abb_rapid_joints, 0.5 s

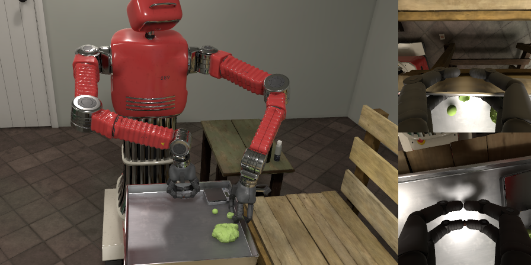R joints 92 4 -98 79 87 -75 -6, 507 91 36, -10 9 -99, 16 98 8, 0, tips 18 -10 129, 18 6 128, -18 10 130, -18 -10 129. L joints 99 41 -113 79 -81 58 32, 616 268 1, 0 -14 -99, 100 -3 1, 14, tips 18 15 131, 18 -15 131, -18 -15 131, -18 15 131. Torso joints 222. Camera 1619 -112 869, -87 19 -45, 19 98 5
T_ROB_R: MoveAbsJ [91.7,3.9,-98.3,78.9,86.5,-74.9,-5.8], vmax, fine, tool0;
T_ROB_R: g_MoveTo 0.1;
T_ROB_R: Set_thumb [18.4,-9.7,129.0];
T_ROB_R: Set_index [18.4,6.3,128.0];
T_ROB_R: Set_middle [-18.4,9.8,129.5];
T_ROB_R: Set_ring [-18.4,-9.6,129.4];
T_ROB_L: MoveAbsJ [99.2,41.2,-113.5,78.5,-81.1,58.2,32.2], vmax, fine, tool0;
T_ROB_L: g_MoveTo 13.9;
T_ROB_L: Set_thumb [18.4,14.9,130.7];
T_ROB_L: Set_index [18.4,-15.0,130.7];
T_ROB_L: Set_middle [-18.4,-15.0,130.7];
T_ROB_L: Set_ring [-18.4,15.1,130.7];
Set_torso [221.5];

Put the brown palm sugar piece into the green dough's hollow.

T_ROB_R: MoveAbsJ [86.7,8.2,-88.2,73.3,97.9,-68.3,-0.2], vmax, fine, tool0;
T_ROB_R: g_MoveTo 0.0;
T_ROB_R: Set_thumb [18.4,-10.3,129.0];
T_ROB_R: Set_index [18.4,6.2,128.1];
T_ROB_R: Set_middle [-18.4,5.9,127.7];
T_ROB_R: Set_ring [-18.4,-5.9,127.7];
T_ROB_L: MoveAbsJ [99.0,41.1,-113.5,78.3,-81.1,58.2,32.1], vmax, fine, tool0;
T_ROB_L: g_MoveTo 13.7;
T_ROB_L: Set_thumb [18.4,14.9,130.8];
T_ROB_L: Set_index [18.4,-15.3,130.9];
T_ROB_L: Set_middle [-18.4,-15.3,130.9];
T_ROB_L: Set_ring [-18.4,15.5,130.9];
Set_torso [222.6];
